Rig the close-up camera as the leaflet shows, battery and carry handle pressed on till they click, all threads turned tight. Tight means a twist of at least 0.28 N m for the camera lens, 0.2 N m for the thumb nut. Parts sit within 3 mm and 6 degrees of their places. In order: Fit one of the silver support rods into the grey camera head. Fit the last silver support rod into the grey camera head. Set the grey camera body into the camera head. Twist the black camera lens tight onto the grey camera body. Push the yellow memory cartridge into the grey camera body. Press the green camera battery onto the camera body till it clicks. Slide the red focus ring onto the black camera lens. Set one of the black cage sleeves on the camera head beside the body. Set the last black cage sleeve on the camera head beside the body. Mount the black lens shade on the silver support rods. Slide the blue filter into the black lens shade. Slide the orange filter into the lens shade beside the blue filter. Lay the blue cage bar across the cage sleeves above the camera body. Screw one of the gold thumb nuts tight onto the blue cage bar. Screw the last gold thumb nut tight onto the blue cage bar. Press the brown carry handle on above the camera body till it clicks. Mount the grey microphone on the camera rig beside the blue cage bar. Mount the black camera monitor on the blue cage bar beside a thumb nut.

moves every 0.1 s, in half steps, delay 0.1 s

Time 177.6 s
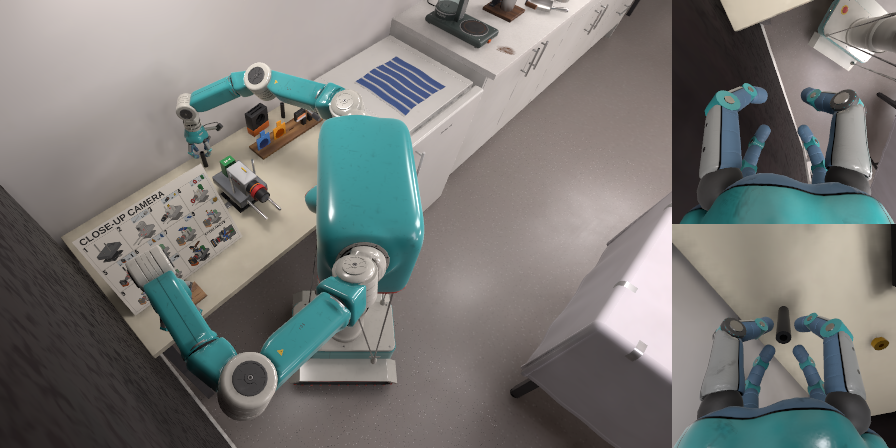C556 R380796533501600501450501413035t500476623i524500623m500524623r476500623e447714532 L414732347500600500529500596053t500533623i533500623m500467623r467500623e464687295

hold
hold
hold
Rt500506500i495500500m500495500r505500500
hold
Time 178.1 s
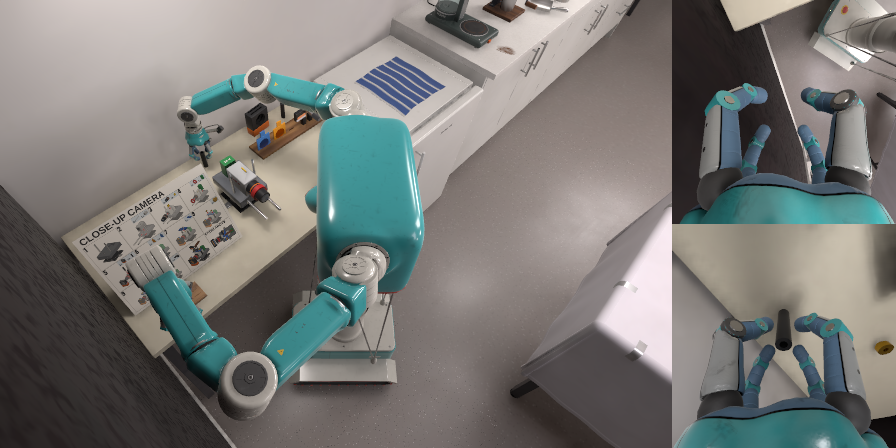C556 R381798533501600501450501413035t500476623i524500623m500524623r476500623e447715531 L414732347500600500529500596053t500533623i533500623m500467623r467500623e464687295

Rt500506500i495500500m500495500r505500500
Rt500506500i495500500m500495500r505500500
Rt500506500i495500500m500495500r505500500
Rt500506500i495500500m500495500r505500500
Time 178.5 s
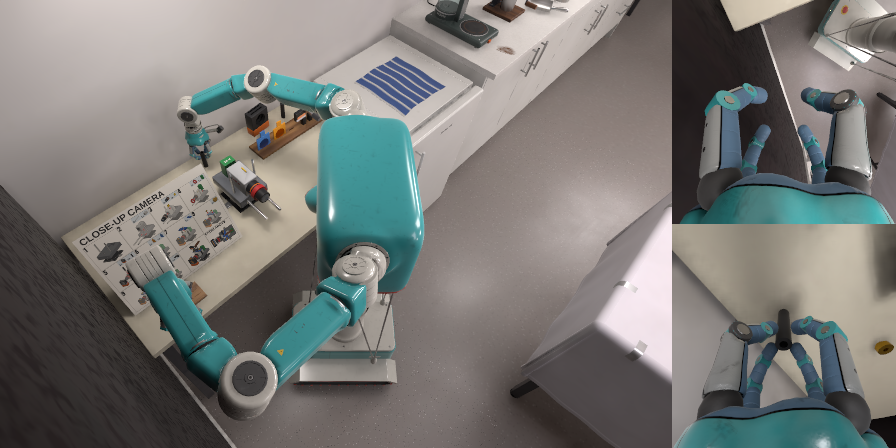C556 R381798533501600501450501413021t500484624i518500623m500518623r482500623e447715531 L414732347500600500529500596053t500533623i533500623m500467623r467500623e464687295

Rt500506500i494500500m500495500r505500500
Rt500506500i494500500m500495500r506500500
Rt500500499i494500499m500500499r504500499
Rt500510494i488500493m500486493r513500493
